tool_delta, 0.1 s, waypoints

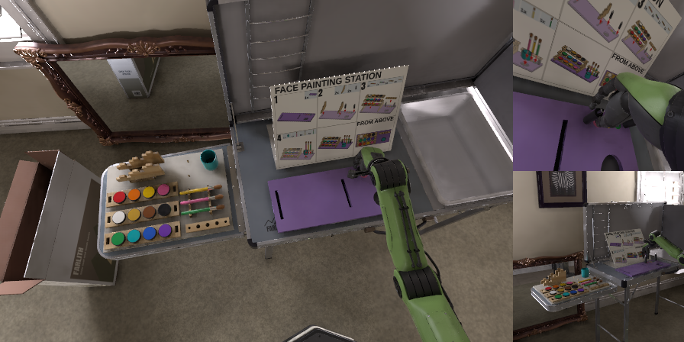R 319 836 378, 0 100 0, 20 0 98, 1, tips 2 35 124, 28 57 126, 7 44 69, -10 41 62. Base. Camera 1691, -2 91 41, 100 2 0

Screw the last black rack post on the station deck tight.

R499500500500500500499t508510499i495490497m500500499r500500500 B500500500
